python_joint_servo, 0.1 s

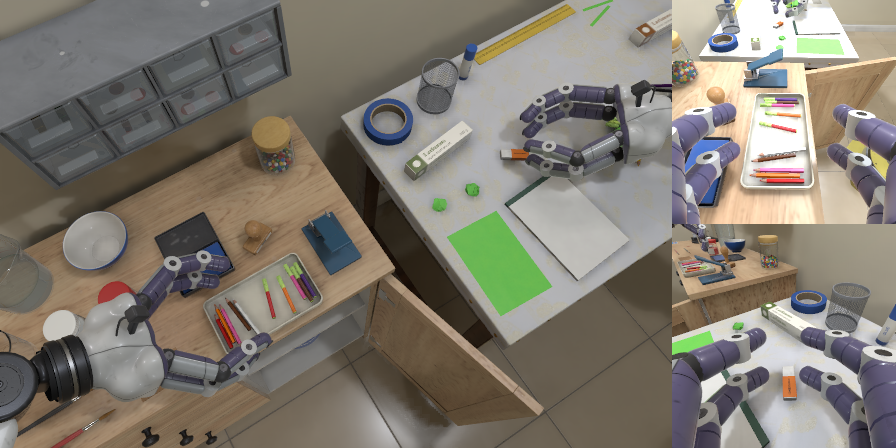R joints -12 63 5 99 -56 45 -161, 688 -566 836, 62 69 -37, 74 -67 0, 44, tips 29 -35 234, 29 34 235, -29 34 235, -29 -34 235. L joints 79 42 -91 80 -40 59 -170, 763 123 889, -11 -83 -55, -99 13 0, 126, tips 29 76 235, 29 -75 235, -29 -75 235, -29 75 235. Torso joints 615. Camera 485 95 1714, 32 -23 -92, -62 -78 -2
right.servo_j([-0.206, 1.100, 0.095, 1.729, -0.973, 0.792, -2.812])
right.gripper.move(0.044)
right.move_thumb(0.029, -0.035, 0.234)
right.move_index(0.029, 0.034, 0.235)
right.move_middle(-0.029, 0.034, 0.235)
right.move_ring(-0.029, -0.034, 0.235)
left.servo_j([1.377, 0.727, -1.584, 1.399, -0.698, 1.022, -2.971])
left.gripper.move(0.126)
left.move_thumb(0.029, 0.076, 0.235)
left.move_index(0.029, -0.075, 0.235)
left.move_middle(-0.029, -0.075, 0.235)
left.move_ring(-0.029, 0.075, 0.235)
torso.move(0.615)

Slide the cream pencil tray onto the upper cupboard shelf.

right.servo_j([-0.165, 1.086, 0.057, 1.705, -0.979, 0.804, -2.826])
right.gripper.move(0.039)
right.move_thumb(0.029, -0.032, 0.234)
right.move_index(0.029, 0.030, 0.233)
right.move_middle(-0.029, 0.030, 0.233)
right.move_ring(-0.029, -0.030, 0.233)
left.servo_j([1.334, 0.717, -1.534, 1.381, -0.737, 1.039, -2.964])
left.move_thumb(0.029, 0.075, 0.235)
left.move_index(0.029, -0.076, 0.235)
left.move_middle(-0.029, -0.076, 0.235)
left.move_ring(-0.029, 0.076, 0.235)
